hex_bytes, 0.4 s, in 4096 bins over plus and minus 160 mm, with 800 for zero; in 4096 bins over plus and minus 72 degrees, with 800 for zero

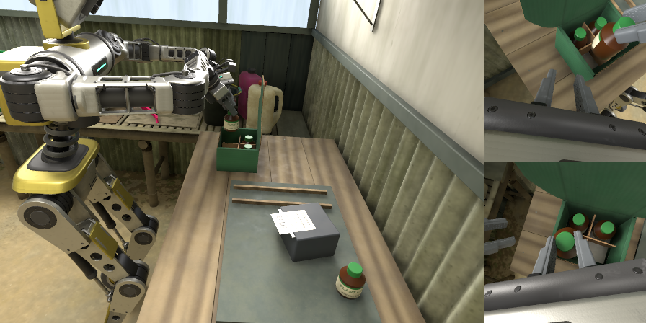R -17 402 1002, 53 81 26, 44 0 -90, 28. L -28 429 1123, 46 74 -49, -72 0 -69, 29. Base. Camera 581, 3 52 85, 100 -5 0

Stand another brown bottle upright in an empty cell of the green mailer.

69C7FA9EB800800800CA0800800800800800800BC3800800800
